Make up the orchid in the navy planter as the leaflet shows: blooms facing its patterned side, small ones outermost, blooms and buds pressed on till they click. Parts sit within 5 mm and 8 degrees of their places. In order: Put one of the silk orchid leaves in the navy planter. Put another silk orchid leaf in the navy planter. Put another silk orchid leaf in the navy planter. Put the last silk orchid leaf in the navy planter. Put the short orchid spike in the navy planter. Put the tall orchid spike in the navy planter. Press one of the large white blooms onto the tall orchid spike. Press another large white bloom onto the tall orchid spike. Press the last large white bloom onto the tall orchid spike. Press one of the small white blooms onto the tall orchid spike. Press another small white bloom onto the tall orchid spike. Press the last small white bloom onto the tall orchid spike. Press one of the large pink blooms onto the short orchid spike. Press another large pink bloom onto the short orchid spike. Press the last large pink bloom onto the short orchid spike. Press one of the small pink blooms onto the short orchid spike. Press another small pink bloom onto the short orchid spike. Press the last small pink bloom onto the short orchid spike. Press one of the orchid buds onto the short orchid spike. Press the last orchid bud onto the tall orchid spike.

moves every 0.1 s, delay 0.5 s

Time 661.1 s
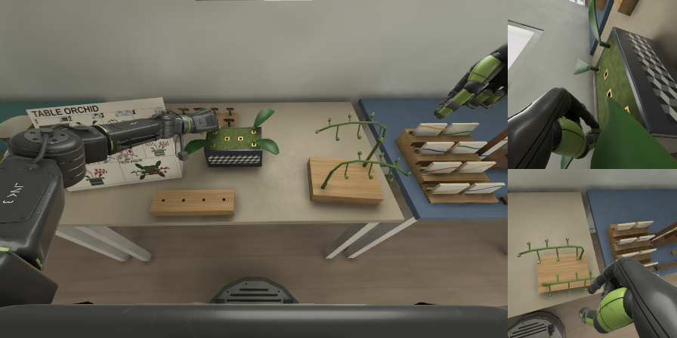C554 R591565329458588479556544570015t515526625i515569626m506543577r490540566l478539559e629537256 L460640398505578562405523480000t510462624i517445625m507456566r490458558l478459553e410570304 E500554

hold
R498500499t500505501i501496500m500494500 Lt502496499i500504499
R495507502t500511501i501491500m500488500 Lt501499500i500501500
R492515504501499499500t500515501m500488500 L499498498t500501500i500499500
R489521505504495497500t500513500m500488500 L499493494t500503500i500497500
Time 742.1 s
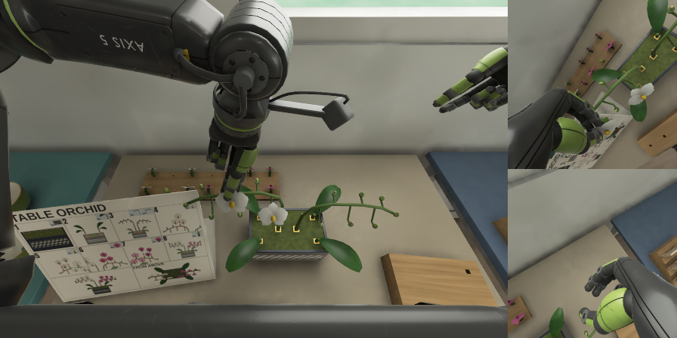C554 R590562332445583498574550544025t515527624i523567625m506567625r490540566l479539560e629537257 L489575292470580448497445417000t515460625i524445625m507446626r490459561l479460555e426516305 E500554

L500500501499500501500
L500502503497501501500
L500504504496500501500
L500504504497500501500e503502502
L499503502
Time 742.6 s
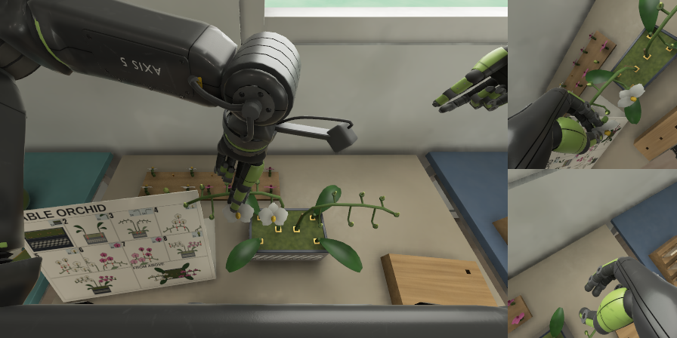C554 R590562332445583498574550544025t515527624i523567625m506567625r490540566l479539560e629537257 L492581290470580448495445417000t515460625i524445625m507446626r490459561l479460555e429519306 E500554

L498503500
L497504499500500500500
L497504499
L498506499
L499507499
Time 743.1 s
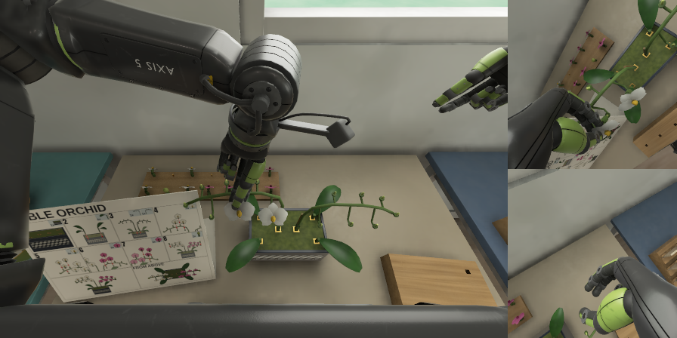C554 R590562332445583498574550544025t515527624i523567625m506567625r490540566l479539560e629537257 L492583291468577445496440420000t515460625i524445625m507446626r490459561l479460555e430521307 E500554

hold
hold
hold
hold
hold
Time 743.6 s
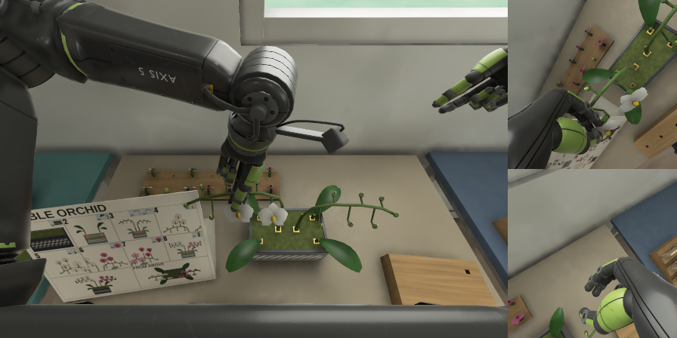C554 R590562332445583498574550544025t515527624i523567625m506567625r490540566l479539560e629537257 L492585292468577444496440420000t515460625i524445625m507446626r490459561l479460555e430522308 E500554

L498500498
hold
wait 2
L499501499t501489496i498505499m499505498
L499503499t502481492i497508497m499509496r500500499l500500499
L499505499t503475488i497511495m499512493r500500497l500500498
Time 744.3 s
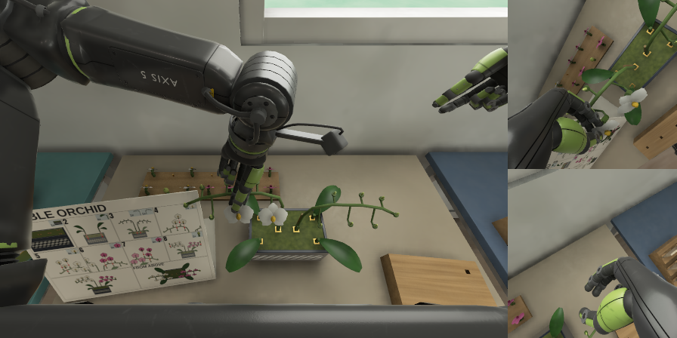C554 R590562332445583498574550544025t515527624i523567625m506567625r490540566l479539560e629537257 L492587292468577445496440420000t515460625i524445625m507446626r490459561l479460555e430523308 E500554

L499507499t504475488i498510496m499511494
L498508499m499509495r500499497l500499498
L498510499i499507497l500499498
L498511499t504474489i498509496m499509495r499499498
L498511499
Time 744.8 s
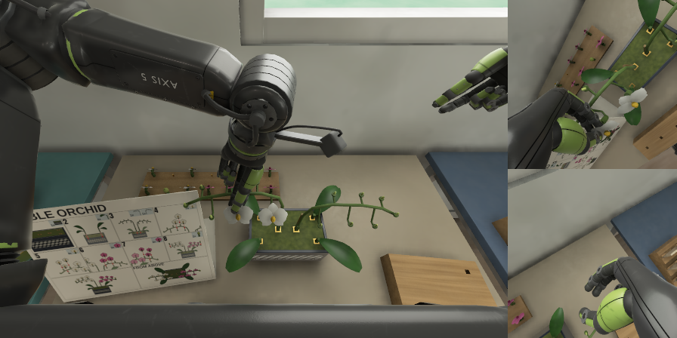C554 R590562332445583498574550544025t515527624i523567625m506567625r490540566l479539560e629537257 L492587292468577445496440420000t515460625i523447625m506448625r490459561l479460555e430523308 E500554

hold
hold
L497505498i499505498m498505498r500499499
L497501498
L498497499
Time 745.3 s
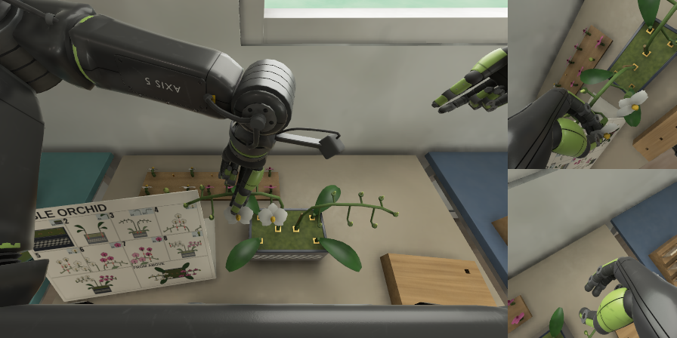C554 R590562332445583498574550544025t515527624i523567625m506567625r490540566l479539560e629537258 L492589292468577444496440420000t513464625i523451623m507452623r490458557l478459552e430524309 E500554

L499493500t504472489m499507496l500500499
L501491500500500501500t503474489i498509495m499509494
L502492500499500502500t503476490i497511495m498511493
L502495499
hold
hold
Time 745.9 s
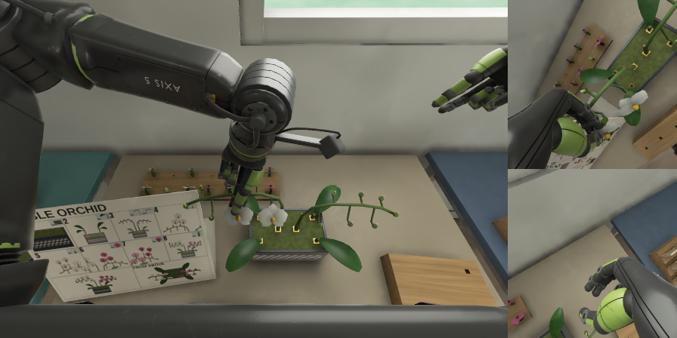C554 R590562332445583498574550544025t515527624i523567625m506567625r490540566l479539560e628537257 L492588292468576444496440420000t514463625i523450624m506451624r490457556l478459551e430524309 E500554

hold
L498501499
L499504499t503477491
L499506499
L499505499t502482493i499509496m500509495
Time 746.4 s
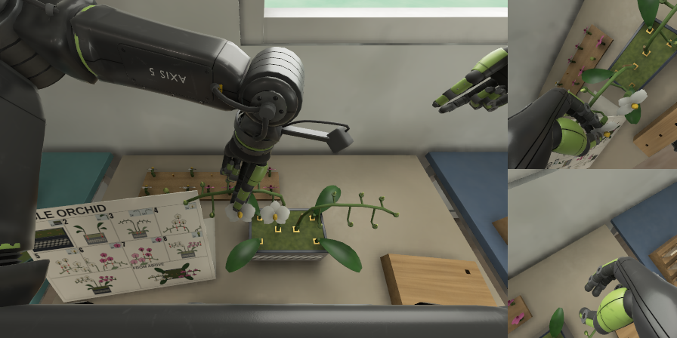C554 R590562332445583498574550544025t515527624i523567625m506567625r490540566l479539560e629537257 L493586292466575443497439421000t514461625i522448624m506449624r490457556l478459551e432523308 E500554

L499503499t501494498i500503499m500503499
L499501499t500501500i500498500m500499500
Lt500502499i499496500m499496500
Lt500503499i500494500m500494500
Lt501506500i500491501m500489501r500502504l501501503
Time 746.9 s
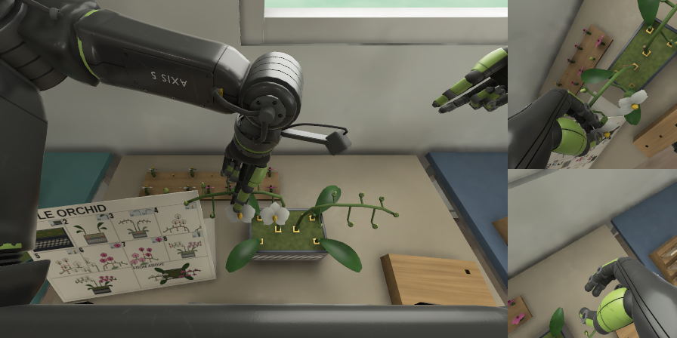C554 R590562332445583498574550544025t515527624i523567625m506567625r490540566l479539560e629537257 L493587292466575443497439421000t514462625i522449624m506449624r490457556l478459551e432524309 E500554

Lt502505500i501493501r500501504l500501503
Lt501502500i501495501r500502507l501502506
L499498500t501500500r500500504l500501503
L501494504m501496501
L503488508m501496501r500500502l500500502
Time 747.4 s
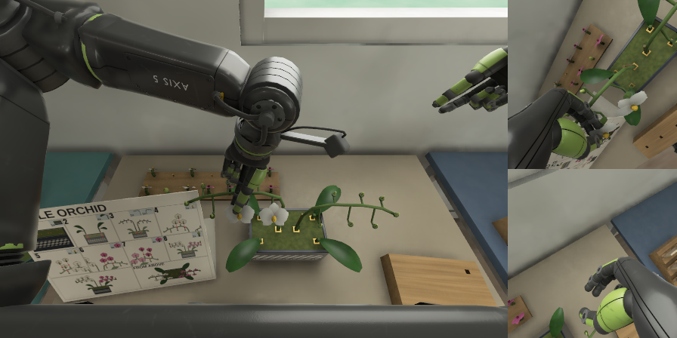C554 R590562332445583498574550544025t515527624i523567625m506567625r490540566l479539560e629537257 L493588292466575443497439421004t513465624i522446624m506446624r490457556l478459551e432524309 E500554

L501478509r500500502
L496469509500498500500m500500501r500500502e495484493
L483464512501491500500m500501500r500500502l501500502e480483489
L470464515501482500500e468478482
L461472518501474499500r500501501e461478477
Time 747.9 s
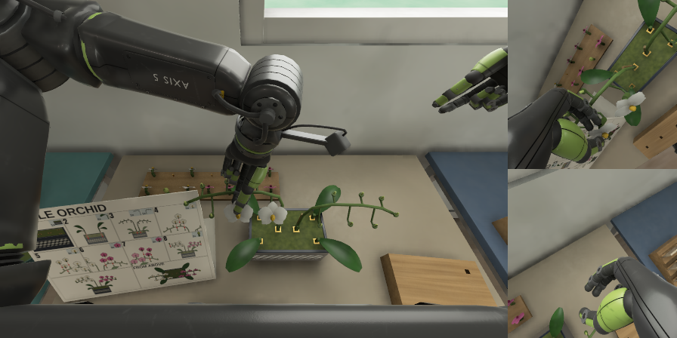C554 R590562332445583498574550544025t515527624i523567625m506567625r490540566l479539560e629537257 L493587293466575444497439421016t515469624i524438625m506439625r490459562l478461556e432524309 E500554

L458481521501469499500r500501501e461487479
L459490523500467500500e463499483
L459496524500467501500
L460502524501468501500
L461506524502467501500
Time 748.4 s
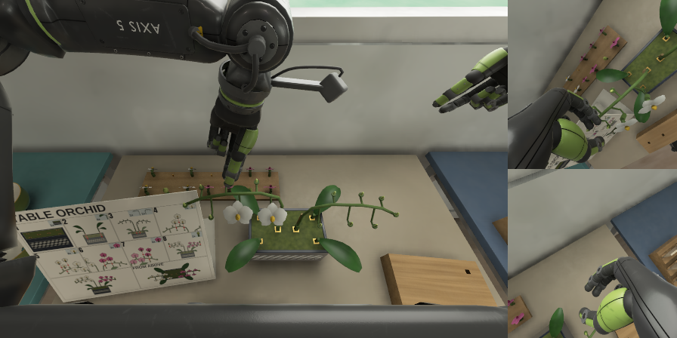C554 R590562332445583498574550544025t515527624i523567625m506567625r490540566l479539560e628537257 L487572299474576440508440420017t515469625i524438625m507437625r490459565l479461559e424515304 E500554

L461511524501467501500
L462514523501467500500e477511488
L464517523501468500500e481510489
L466520522501468501500
L468523520501467501500
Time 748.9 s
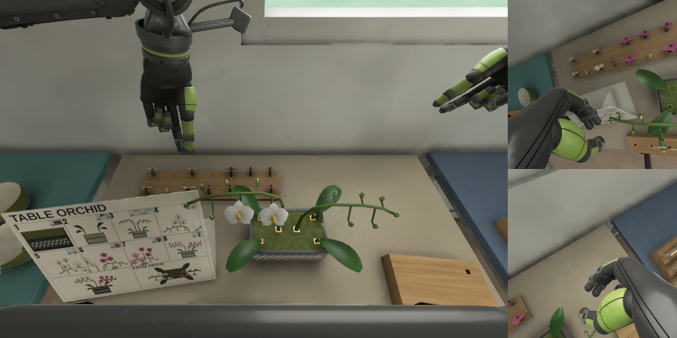C554 R591562332445583498574550544025t515527624i523567625m506567625r490540566l479539560e629537257 L468567312513577437551440438016t515469625i524438625m507437625r490460566l479461559e404514294 E500554

L470525519501467501500
L471528519501467502500
L473530517501467502500
L476532515501467501500
L479534513501467501500
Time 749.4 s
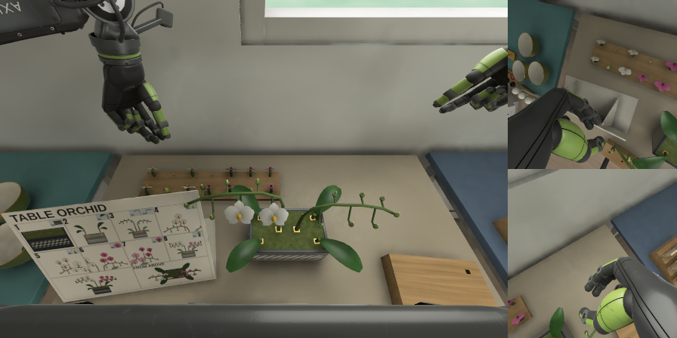C554 R591562332445583498574550544025t515527624i523567625m506567625r490540566l479539560e629537257 L450575326546577457578441479016t515469625i524438625m507437625r490460566l479461559e392521287 E500554

L482537511500467501500
L485539509500467501500
L488541505500467501500
L492542502500467501500
L497543498500467501500
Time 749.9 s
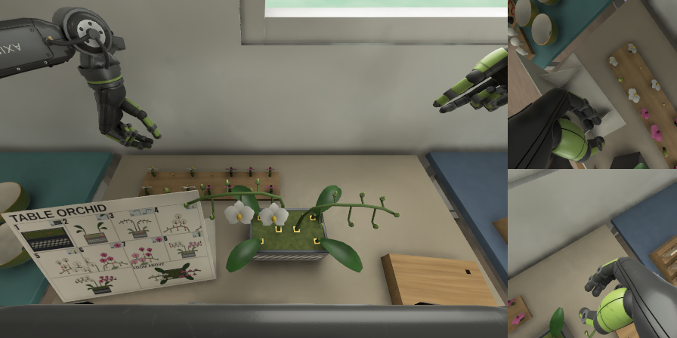C554 R591562332445583498574550544025t515527624i523567625m506567625r490540566l479539560e629537257 L436591338561579492577443528016t515469625i524438625m507437625r490460566l479461559e386530284 E500554

L502543494500467501500e499512501
L508543489500467501500e501511503
L513543485500469501500
L518542481500476501500
L520539480500485500500e503521506
